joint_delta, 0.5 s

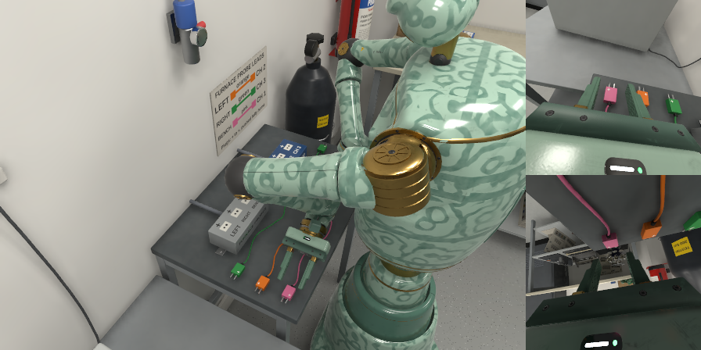R joints 78 27 -137 125 108 -129 73, 222 -300 832, -1 -74 -68, 100 -1 0, 46. L joints 78 4 -143 109 130 -131 79, 227 255 831, 0 89 -46, 100 0 0, 46. Torso joints 361. Base. Camera 14 775 1708, 35 -64 -68, -88 -47 -2

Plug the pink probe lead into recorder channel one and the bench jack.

R437521521440442497461500 L448512495436452496469500 B500500500
